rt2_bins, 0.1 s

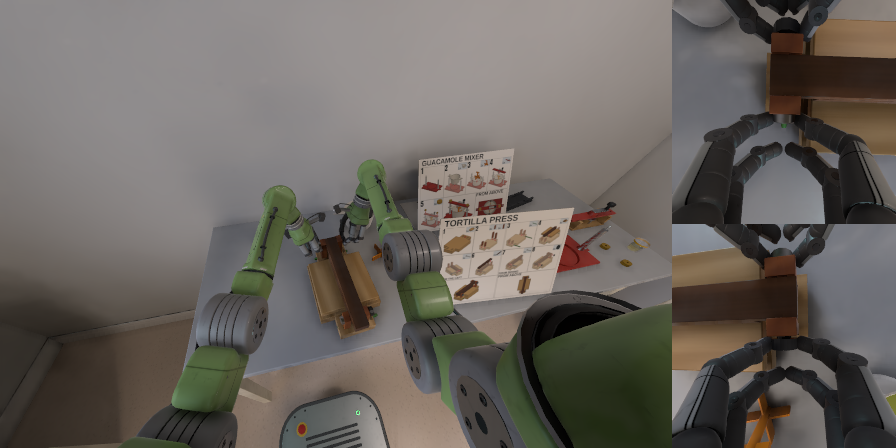R 601 -173 95, -15 29 -94, 99 8 -14, 22, tips 18 -18 147, 18 20 146, -18 8 143, -18 -6 143. L 591 -44 92, 3 -31 -95, -100 -9 0, 19, tips 18 17 146, 18 -18 147, -18 -9 144, -18 9 144. Base. Camera 113 -18 730, 66 -15 -74, -22 -98 0

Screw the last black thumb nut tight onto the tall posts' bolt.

0 128 128 128 128 121 128 210 128 128 128 128 130 128 128 129 127 128 126 128 128 128 128 128 128 128 247 128 128 128 128 128 128 128 128 128 128 128 128 128 128 128
